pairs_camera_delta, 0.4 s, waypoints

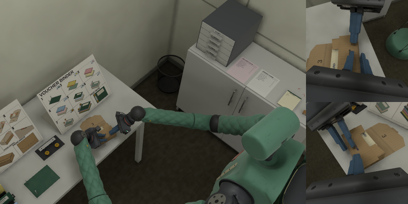R -242 178 2046, -75 54 38, -30 -79 53, 0. L -285 208 2025, 51 8 86, 36 88 -30, 19. Base. Camera 1848, 7 -57 -82

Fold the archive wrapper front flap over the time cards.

R: position x=-3 y=-14 z=-2 rotation rx=+0.1 ry=+0.5 rz=-0.1 | L: position x=-1 y=+1 z=+2 rotation rx=+0.0 ry=-0.1 rz=-0.1 grip=-1 | base forward=+0 left=+0 turn_left=+0.0
